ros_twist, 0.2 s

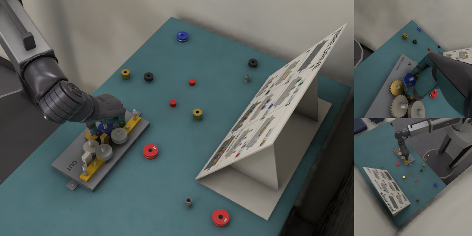R 640 -32 43, -1 0 -100, -7 100 0, 14, tips 15 20 122, 16 66 123, 7 33 70, -8 29 64, -17 31 56. Base. Camera 1210 -422 890, -41 48 -77, 75 66 1

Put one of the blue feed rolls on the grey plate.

twist: {linear: {x: -0.004, y: 0.000, z: 0.001}, angular: {x: -0.02, y: -0.04, z: 0.00}}
gripper: {position: 0.000}
thumb: {thumb_x: -0.005, thumb_y: -0.041, thumb_z: 0.016}
index: {index_x: -0.007, index_y: 0.039, index_z: 0.010}
middle: {middle_x: 0.000, middle_y: 0.000, middle_z: 0.000}
ring: {ring_x: 0.000, ring_y: 0.000, ring_z: 0.000}
little: {little_x: 0.000, little_y: 0.000, little_z: 0.000}
cmd_vel: {linear: {x: 0.000, y: 0.000}, angular: {z: 0.00}}
